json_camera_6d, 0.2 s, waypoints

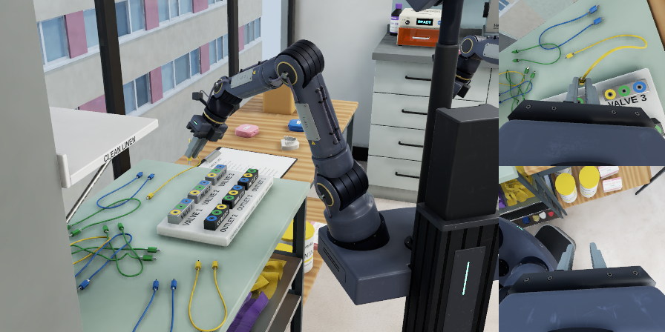R 591 -172 1823, -32 78 54, 50 -35 79, 30. L -168 -37 1707, -51 77 39, 63 3 77, 12. Base. Camera 788, -1 -92 -40
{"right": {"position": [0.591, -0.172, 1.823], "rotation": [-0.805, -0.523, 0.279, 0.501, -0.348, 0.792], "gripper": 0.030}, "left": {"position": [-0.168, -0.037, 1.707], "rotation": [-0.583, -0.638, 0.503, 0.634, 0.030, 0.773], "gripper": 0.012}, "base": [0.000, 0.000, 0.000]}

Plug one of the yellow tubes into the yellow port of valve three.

{"right": {"position": [0.591, -0.172, 1.823], "rotation": [-0.805, -0.523, 0.279, 0.501, -0.349, 0.792], "gripper": 0.030}, "left": {"position": [-0.140, -0.037, 1.713], "rotation": [-0.632, -0.726, 0.271, 0.555, -0.180, 0.812], "gripper": 0.000}, "base": [0.000, 0.000, 0.000]}
